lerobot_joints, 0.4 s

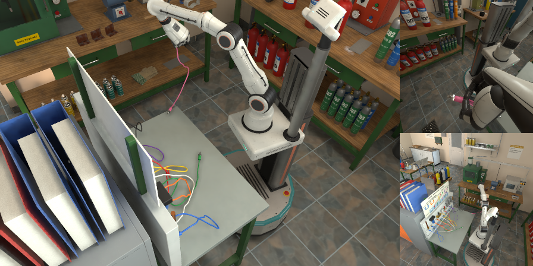R joints 54 30 61 -151 -134 49, 307 -548 329, -6 -47 -88, -66 68 -32, 0, tips 25 56 156, 27 75 158, 9 64 89, -14 61 79, -31 59 72. Torso joints 540. Base. Camera 831 953 1409, -26 -58 -77, -92 39 1
{"j1.pos": 54.0, "j2.pos": 30.4, "j3.pos": 60.9, "j4.pos": -151.4, "j5.pos": -133.7, "j6.pos": 49.1, "grip.pos": 0, "thumb_x.pos": 25.1, "thumb_y.pos": 56.3, "thumb_z.pos": 155.6, "index_x.pos": 27.1, "index_y.pos": 74.7, "index_z.pos": 158.1, "middle_x.pos": 9.3, "middle_y.pos": 63.8, "middle_z.pos": 88.8, "ring_x.pos": -14.5, "ring_y.pos": 61.4, "ring_z.pos": 79.1, "little_x.pos": -31.2, "little_y.pos": 59.2, "little_z.pos": 72.1, "t1.pos": 540.2, "forward.pos": 0.0, "left.pos": 0.0, "turn_left.pos": 0.0}

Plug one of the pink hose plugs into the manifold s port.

{"j1.pos": 56.1, "j2.pos": 25.8, "j3.pos": 64.7, "j4.pos": -146.6, "j5.pos": -123.3, "j6.pos": 53.4, "grip.pos": 0, "thumb_x.pos": 26.6, "thumb_y.pos": 71.9, "thumb_z.pos": 147.0, "index_x.pos": 29.7, "index_y.pos": 59.4, "index_z.pos": 148.5, "middle_x.pos": 9.3, "middle_y.pos": 63.9, "middle_z.pos": 88.8, "ring_x.pos": -15.0, "ring_y.pos": 62.1, "ring_z.pos": 79.0, "little_x.pos": -30.2, "little_y.pos": 58.7, "little_z.pos": 72.7, "t1.pos": 540.2, "forward.pos": -0.1, "left.pos": 0.0, "turn_left.pos": 0.0}
